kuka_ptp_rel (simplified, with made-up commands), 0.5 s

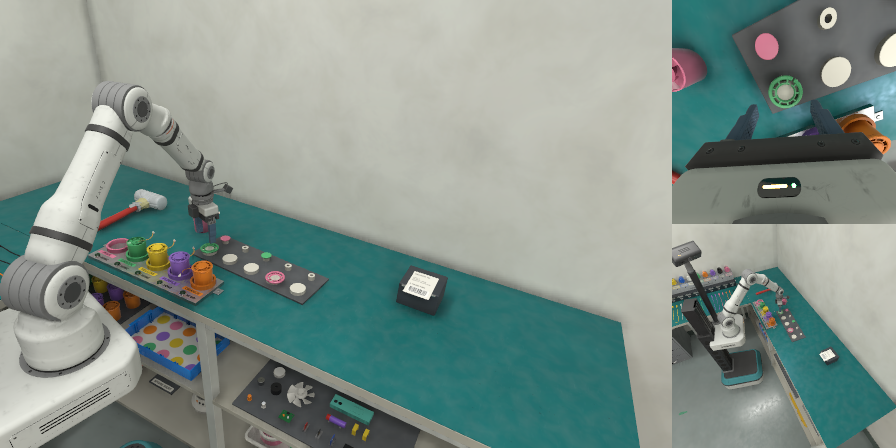R joints -26 40 99 0 42 32, 562 244 79, 0 0 -100, -10 -99 0, 75. Torso joints 499. Base. Camera -89 -823 807, 68 55 -48, 66 -75 7

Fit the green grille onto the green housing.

PTP_REL {A1 0.56, A2 1.47, A3 -0.15, A4 0.24, A5 -1.50, A6 -1.56}
